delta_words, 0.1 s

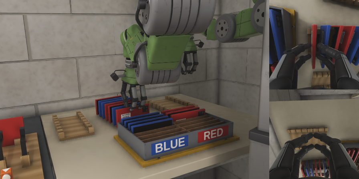R 242 146 1103, 0 100 0, 42 0 -91, 0, tips 18 -10 144, 18 6 145, -18 8 144, -18 -8 144. L -16 235 861, -6 99 10, -51 -11 85, 15, tips 18 16 146, 18 -16 146, -18 -16 147, -18 16 146. Base. Camera 317, -1 20 98, 100 4 0

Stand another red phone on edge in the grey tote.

R right 0t500505498i500494496m500493496r500507496 L down 4 tipaway 0 close 1t500500500i500500500m500500500r500499500 B500500500
